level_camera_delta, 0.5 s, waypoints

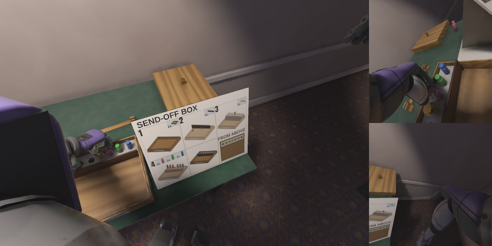R 325 137 252, 0 100 1, 31 -1 95, 96, tips 15 -12 123, 21 106 124, 4 106 125, -13 107 122. L -321 532 242, -6 100 4, -38 2 -93, 9, tips 15 -35 124, 24 -61 125, 6 -57 125, -10 -43 56. Base. Head 18 55. Camera 1392, 0 82 57, 100 0 0

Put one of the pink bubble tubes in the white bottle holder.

R500500500 L500505500500500500491t500495499i499503499m500502499r500500500 B500500500
